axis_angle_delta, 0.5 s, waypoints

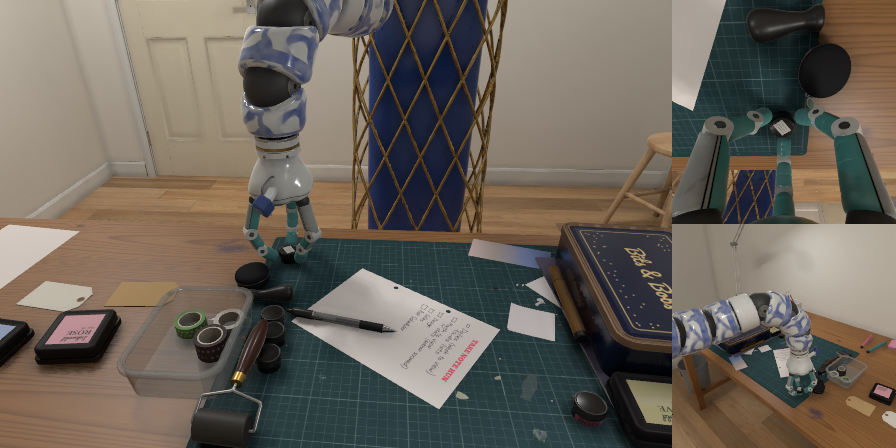R 721 -240 25, 1 0 -100, -52 -86 -1, 33, tips 0 -24 147, 20 12 146, -22 13 147. Camera 1294 -92 393, -87 -11 -49, -11 99 -3

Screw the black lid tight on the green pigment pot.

position: -0.1 0.0 2.1; rotation: -0.26 -0.95 0.16 0.1; gripper: 4.0; thumb: 0.0 -0.5 0.0; index: 0.6 0.4 0.0; middle: -0.3 0.2 0.0
